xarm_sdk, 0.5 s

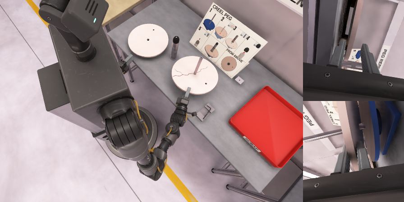R 483 -87 98, 72 69 -4, -2 -3 -100, 15. L 251 333 37, 88 47 0, 0 0 100, 30. Base. Camera 124 -399 1086, 11 33 -94, 91 -41 -3
right.set_servo_cartesian([482.5, -87.1, 97.9, -92.1, -0.2, -46.2])
right.set_gripper_position(114)
left.set_servo_cartesian([250.5, 333.4, 37.2, 90.1, 0.1, 118.2])
left.set_gripper_position(236)
base.move(0.0, 0.0, 0.0)

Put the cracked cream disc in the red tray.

right.set_servo_cartesian([479.2, -87.2, 87.6, -85.0, 0.4, -45.5])
right.set_gripper_position(3)
left.set_servo_cartesian([249.9, 333.4, 37.9, 90.0, 0.1, 118.2])
base.move(0.1, 0.0, 0.0)
